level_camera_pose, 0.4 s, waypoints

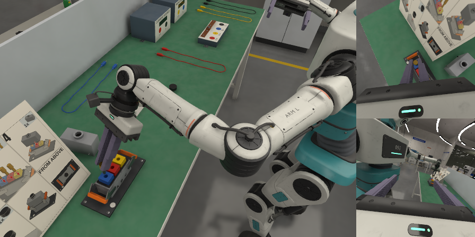R 439 445 985, -39 7 -92, -91 -14 38, 128. L -178 609 416, -34 88 -33, -70 0 71, 16. Base. Camera 753, 3 71 70, 100 -4 0
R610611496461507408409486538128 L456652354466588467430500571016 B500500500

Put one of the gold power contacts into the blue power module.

L456654354466588466429500571008
